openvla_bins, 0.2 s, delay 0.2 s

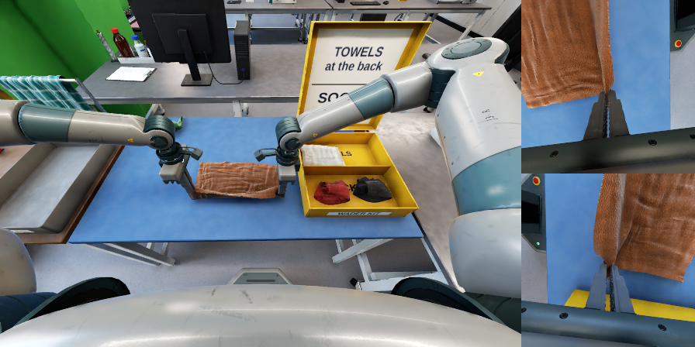R 79 60 662, 1 63 77, 0 -77 63, 7. L -265 57 655, -1 63 77, 0 77 -63, 4. Base. Head 0 54. Camera 657, 0 -58 -81

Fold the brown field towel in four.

128 113 135 122 127 129 8 127 110 138 121 129 128 7 128 128 128 128 128
